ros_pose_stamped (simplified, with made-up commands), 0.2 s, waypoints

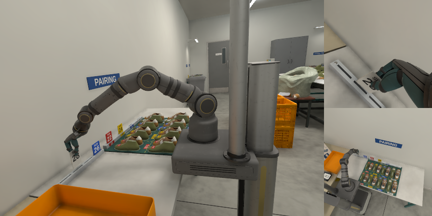R 647 171 103, 0 0 -100, 100 0 0, 1, tips 13 32 105, 18 45 106, 3 46 105. Base. Camera 30 733 464, 27 -93 -24, -96 -26 -9
pose: {position: {x: 0.6471, y: 0.1708, z: 0.1030}, orientation: {x: -0.708, y: -0.706, z: 0.000, w: 0.002}}
gripper: {position: 0.0011}
thumb: {thumb_x: 0.0127, thumb_y: 0.0319, thumb_z: 0.1047}
index: {index_x: 0.0185, index_y: 0.0446, index_z: 0.1056}
middle: {middle_x: 0.0033, middle_y: 0.0465, middle_z: 0.1054}
base: {forward: 0.0000, left: 0.0000, turn_left: 0.000}

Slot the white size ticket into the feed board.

pose: {position: {x: 0.6302, y: 0.1652, z: 0.1245}, orientation: {x: -0.708, y: -0.706, z: 0.001, w: 0.001}}
gripper: {position: 0.0000}
thumb: {thumb_x: 0.0130, thumb_y: 0.0363, thumb_z: 0.1033}
index: {index_x: 0.0180, index_y: 0.0410, index_z: 0.1042}
middle: {middle_x: 0.0034, middle_y: 0.0454, middle_z: 0.1052}
